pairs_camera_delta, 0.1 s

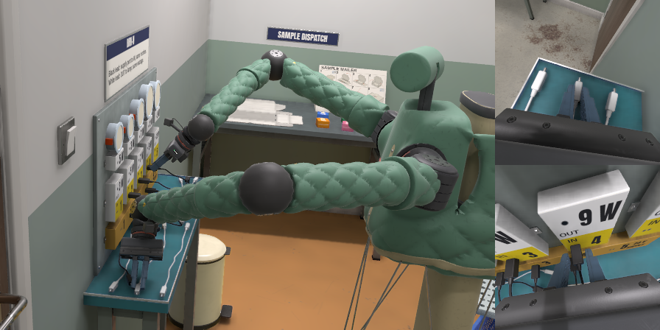R -309 3 1972, -76 60 26, 7 -33 94, 28. L -287 314 1539, -3 90 -43, -100 -6 -6, 12. Base. Camera 1591, 8 -94 -33

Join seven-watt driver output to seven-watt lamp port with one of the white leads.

R: position x=+11 y=-9 z=-4 | L: position x=+0 y=+0 z=+0 grip=-12 | base forward=+0 left=+0 turn_left=+0.0
